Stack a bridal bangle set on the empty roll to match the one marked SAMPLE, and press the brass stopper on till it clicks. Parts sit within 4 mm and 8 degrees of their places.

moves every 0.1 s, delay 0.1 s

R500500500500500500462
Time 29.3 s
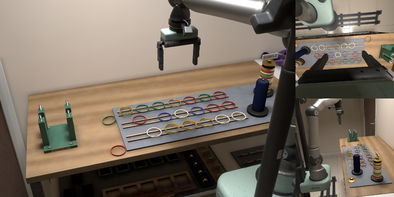C532 R523627500500600500404500471110e605589468

R501503501499497500500
R502508503497493499500
R504513505496489498500
R505517506495485498500
R506519507494483497500
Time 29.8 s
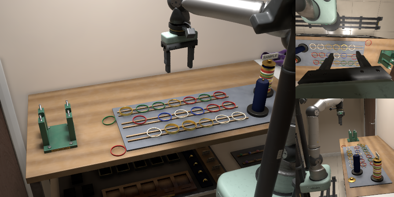C532 R524631501502600495409500459072e605589469

R505520508494482496500
R505520508495482496500
R506519508495483496500
R506519508495483495500
R505520508495483495500
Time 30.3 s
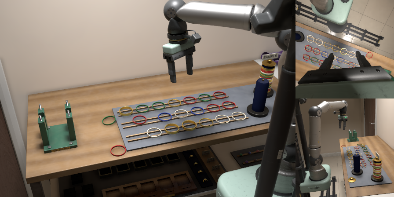C532 R528642506512598487428500431072e602590473

R505520507496482495500
R505520508497482495500
R505520508497483494500
R505519508497483494500
R504519508497482494500
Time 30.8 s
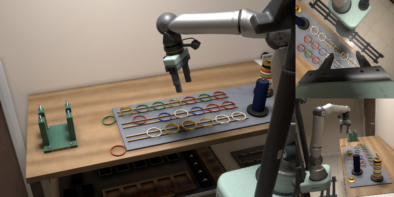C532 R530654510527595486455500411072e597591479

R504519508498482494500
R505520508498483493500
R505520508499483493500
R504520508499482494500
R504519508500482494500
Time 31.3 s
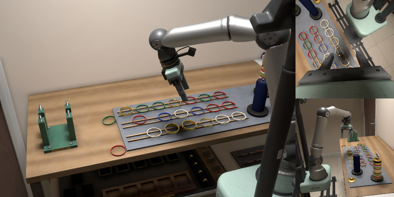C532 R533665515543590495488500401072e591594484

R504519508501483493500
R504520508501483493500
R503520508501482493500
R503519508501482494500
R504520507502483494500
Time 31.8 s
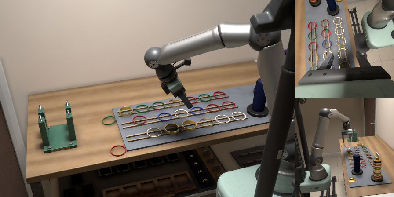C532 R535676519553584512522500403072e586596488

R504520508503483494500
R503520508503482494500
R503519507503482494500
R503519507503483494500
R503519507504483495500
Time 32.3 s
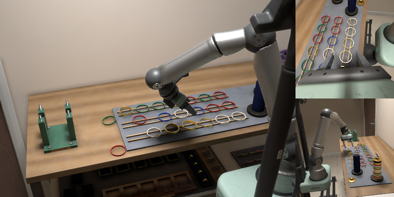C532 R537687523555576535554500416072e583597489

R503517506504485496500
R502512504503488497500
R501507503501493498500
R501503501
hold
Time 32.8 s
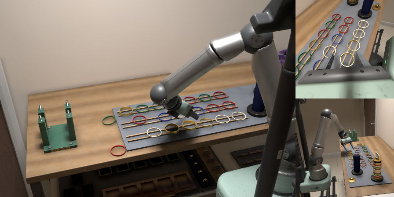C532 R538694526550571550571499429072e581598489

R500500500
hold
R501505499
R502513498
R503521497
R503525498
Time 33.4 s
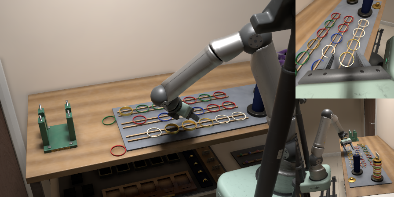C532 R539697525550571549570499429072e580599489

R502522498
R500514499
R500507499
R500503500
hold
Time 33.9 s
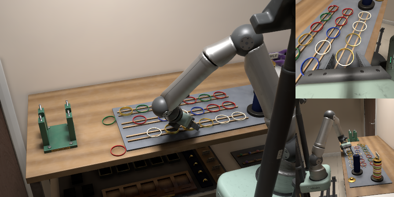C532 R540706525551571549570499429072e575602492

R500500500500500500482
hold
hold
hold
hold
R500500500500500500493
R500500500500500500504
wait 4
R502487501
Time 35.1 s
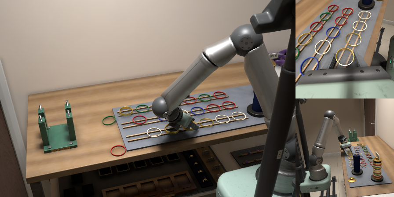C532 R540706525550571549570499429059e575602492

R506473502501501500500
R518466506500503501500
R530464511500505500500
R541467514500507500500
R544472515500508500500
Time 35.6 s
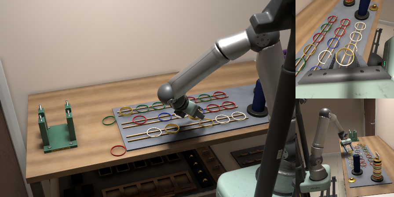C532 R547693527552571547567500426059e587595486

R546473516500508499500
R546473515500508499500
R546473515500508499500
R546474515500508499500
R545474516501508500500
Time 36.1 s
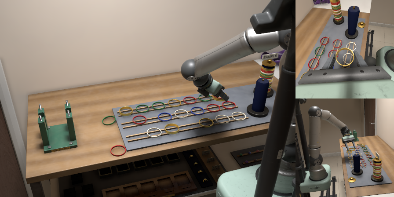C532 R573677536559571539555500417059e605589472

R545474516501508500500
R547478516500508499500
R549484517500507499500
R550492518501506500500
R549499517501505500500
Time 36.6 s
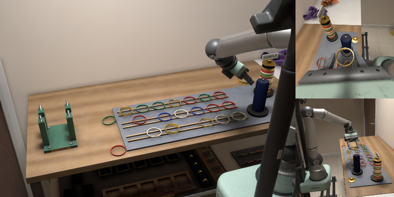C532 R599665545564571530542500409059e613589462

R539503513500504499500
R527504509500503499500
R514503505
hold
hold
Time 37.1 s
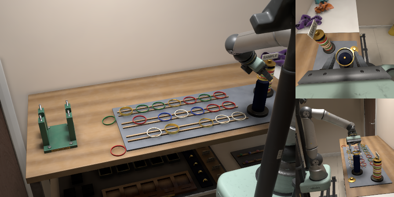C532 R618666551566571525536500407059e615589461

hold
hold
hold
R499510501
R498520501
R498526501
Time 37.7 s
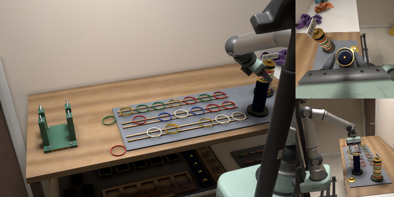C532 R618669551566571526536500407059e614589462

R499531500
R500541500
R500550500
R500552500
R500548500
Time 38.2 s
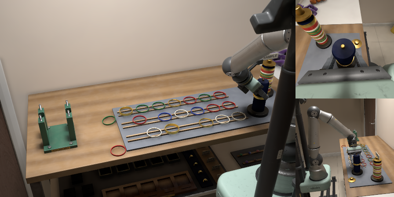C532 R617691552566570525536500407059e610589474

R500535500
R500521500500500501513
R499509499
hold
R500500500
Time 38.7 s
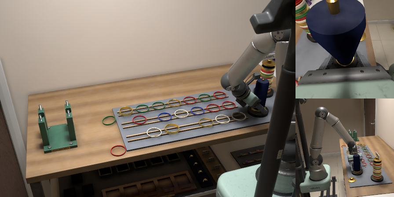C532 R617705551566571526536500407072e605592487

hold
hold
R490493496
R478485493
R466479493500498500500
R458479499500497500500
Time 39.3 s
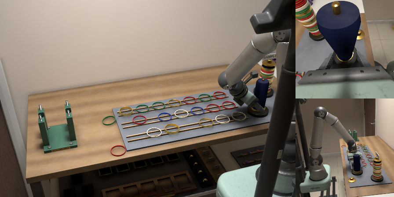C532 R612701550566571526536500407072e605591484

R456488513500495499500
R458498527500492499500
R467502528499492500500
R478502520500494501500
R490502511
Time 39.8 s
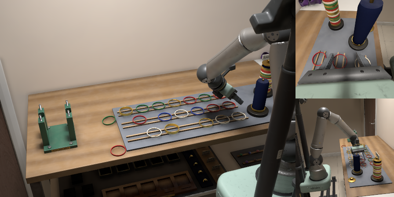C532 R590696558563571532546500411072e599593490

R497501504500499500500
hold
hold
R501512501
R501524502
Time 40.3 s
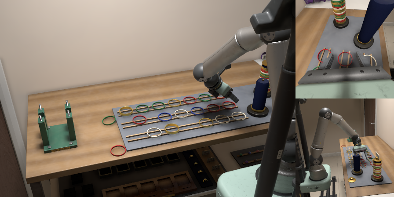C532 R588697561562571534549500413072e597594492

R500524502
R500517500
R500509500
hold
hold
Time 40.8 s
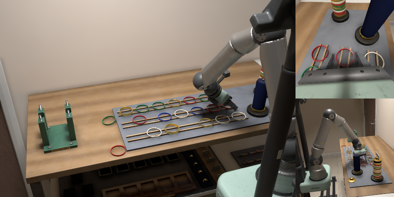C532 R588706562562571534549500413072e594597498

R500500500500500500482
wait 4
R500500500500500500496
hold
hold
R501487500
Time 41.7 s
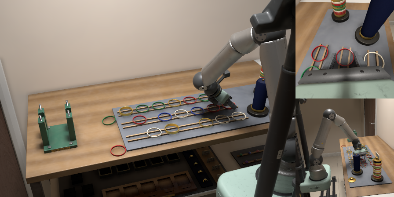C532 R588706561562571534549500413058e594597498

R502472499
R505458497500501500500
R509451497500503500500
R514448496500504500500
R517448495500504499500
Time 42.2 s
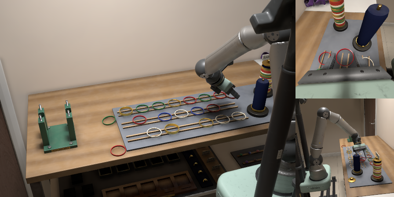C532 R590689561562571533547500412058e601592487

R522451493500504499500
R528457491500504500500
R538473487500505500500
R545488485500505499500
R539498487500504499500
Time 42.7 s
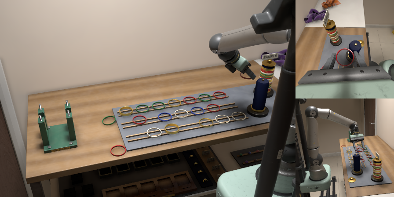C532 R605666556564571528540500408058e611589468

R527502490
R514503495500501500500
hold
hold
hold
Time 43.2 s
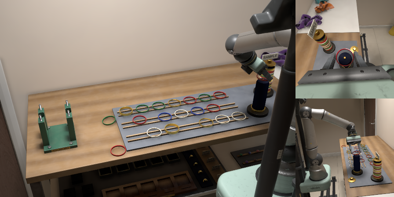C532 R618666551566571526536500407058e615589461

R499509501
R499518501
R500524501
R500529500
R500539500
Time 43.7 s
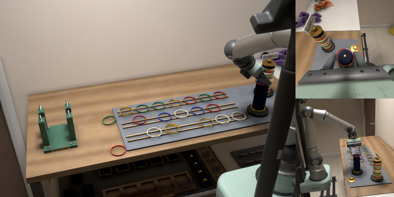C532 R617673552566571526536500407058e613589464

R500547500
R500548500
R499545499
R499532499
R500519500500500500514
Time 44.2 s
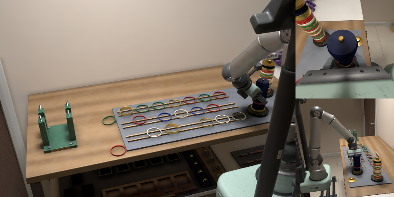C532 R617697551566571525536500407058e607590480

R500508500
R500503500
R500500500
hold
hold
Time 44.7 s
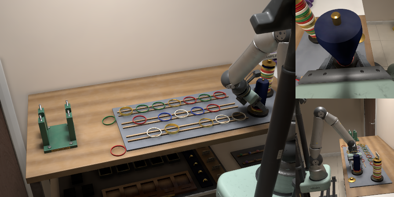C532 R617702551566571526536500407072e605591485

hold
R491494496
R479488493
R467484495500499500500
R461484502500498500500
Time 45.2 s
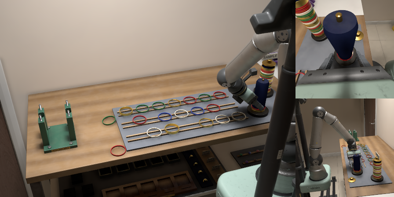C532 R611698550566571526536500407072e605591483

R463490518500497500500
R468498534500496500500
R472502543500496500500
R474503544500496500500
R475503544500495500500
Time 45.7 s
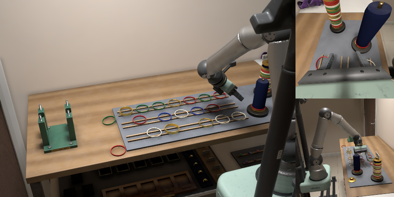C532 R592695565564571530542500409072e599594492

R476503542500495500500
R481502533501496500500
R487502524501497500500
R494501512
hold
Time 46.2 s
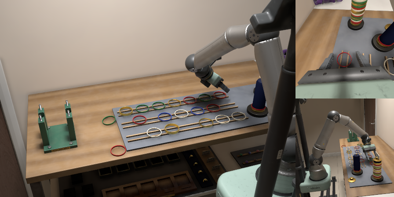C532 R582697583562571534548500412072e592601506

R500500500
hold
R500502500
R500512500
R500523500
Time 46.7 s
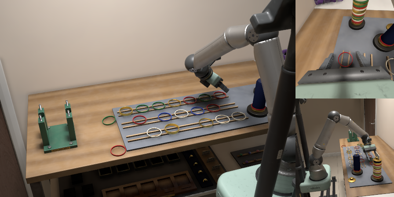C532 R582698583562571534548500412072e591602507

R500523501
R500517500
R500509500
hold
hold
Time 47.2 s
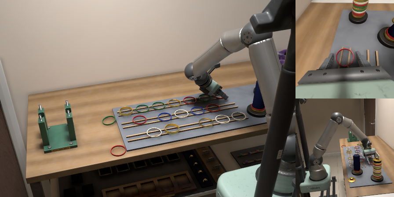C532 R582707583562570534548500412072e588605511

R500500500500500500482
hold
hold
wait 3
R501487499
R503474498
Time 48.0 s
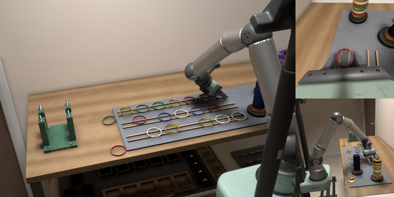C532 R582707583562570534548500412058e588605511

R508463492500501501500
R515457487500502500500
R521455482500503500500
R524457479500504500500
R525459478499504500500
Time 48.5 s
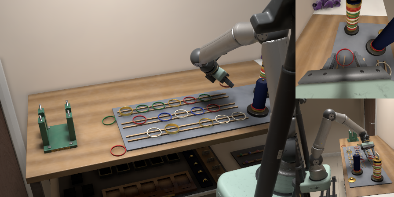C532 R588686578562571533546501411058e597596497

R526460477499504499500
R529465475500504499500
R532472471500504500500
R536484469500504500500
R536495468500503500500
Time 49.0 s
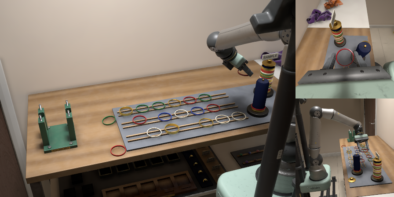C532 R604666564564571528540500408058e608589475

R529502474500502499500
R521503481500502499500
R510503491
R503501497
hold
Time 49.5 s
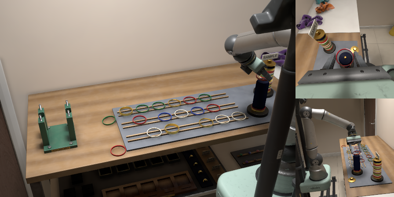C532 R617666551566570526537500407058e614589461

hold
R500508501
R500517501
R500523501
R500528500
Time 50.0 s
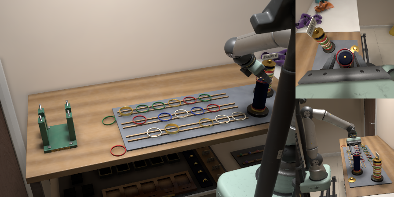C532 R617670552566570526536500407058e614589463

R500537500
R500545500
R500547500499500501500
R500543500
R500531500
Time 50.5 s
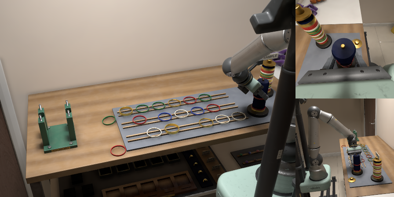C532 R617691552566571525536500407058e609590476

R500518500500500500514
R500508499
hold
hold
hold
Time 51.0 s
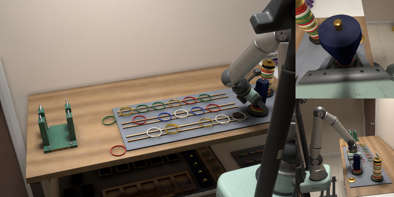C532 R618701551566571525536499407072e606591484

R500500501
hold
hold
hold
R492496497
R483492493
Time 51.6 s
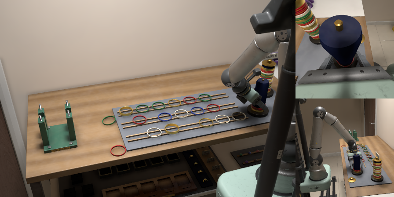C532 R617701552566571525536500407072e606591484

R473489489
R467489485
R465493482
R467498482
R474502485500500500500
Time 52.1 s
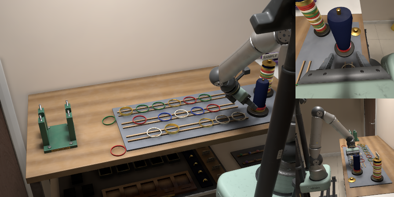C532 R602696545566571525536500407072e604590480

R483503489
R492503495
R498501499
R500500500
hold
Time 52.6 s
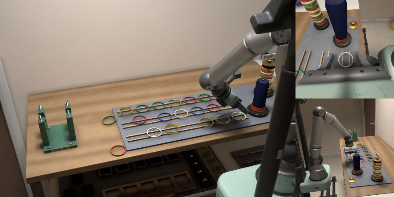C532 R594697540566571526536500407072e602591481

R500502500
R500512500
R500523500
R500523499
R500517499
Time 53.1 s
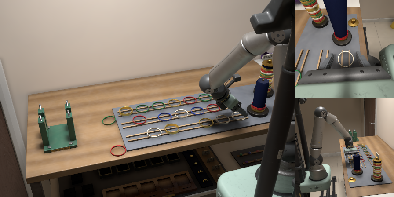C532 R594702540566571525536500407072e600592485

R500509500
hold
hold
R500500500500500500482
hold
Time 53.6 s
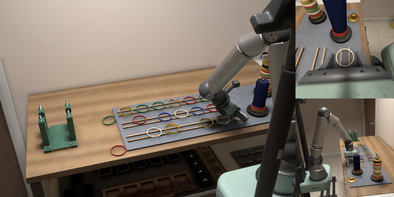C532 R594707540566571525536500407072e597593489

hold
hold
hold
R500500500500499500494
hold
hold
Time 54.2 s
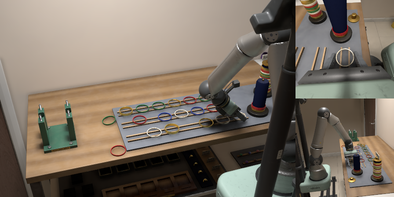C532 R594707540566571526537500407059e597593489

R500487500
R501472500
R503460501
R505452503500501500500
R507448503
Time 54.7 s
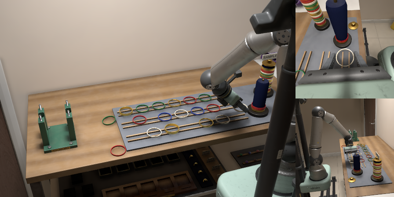C532 R595693540566571526537500407059e603591480

R509448504
R514451507
R522456511
R532471517
R540488521
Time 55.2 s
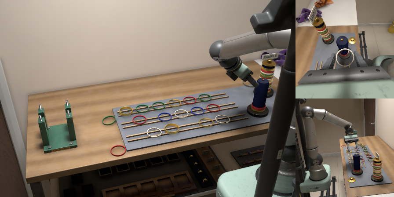C532 R604667544565571526536500407059e613589463

R535499519
R525503513
R513503506
R504501502
hold
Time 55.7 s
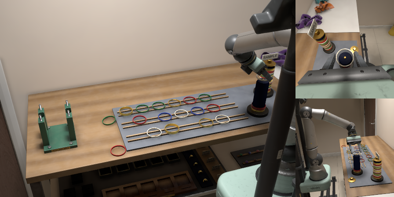C532 R618666551566571525536500407059e615589461

hold
R500508500
R500517500
R500523500
R500527500
R500535500
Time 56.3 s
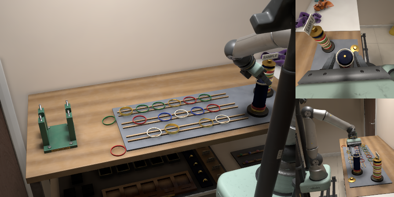C532 R618672551566571526536500407059e613589464

R499543500
R499545500
R500541500
R500529500
R500517500500500501513
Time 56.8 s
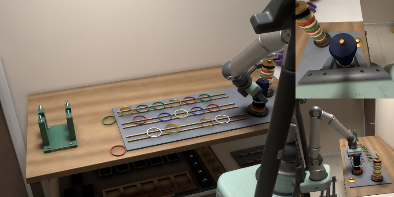C532 R618695552566570525536500407059e608590479

R500508499
hold
hold
hold
hold
R490497496
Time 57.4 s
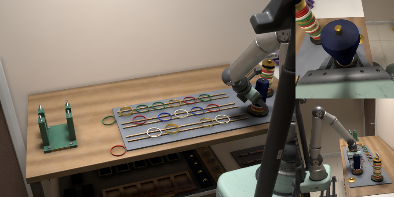C532 R617699551566571525536500407072e607591482

R479493493
R467490493500499500500
R459490497500498500500
R456493509500497500500
R458498521500496500500
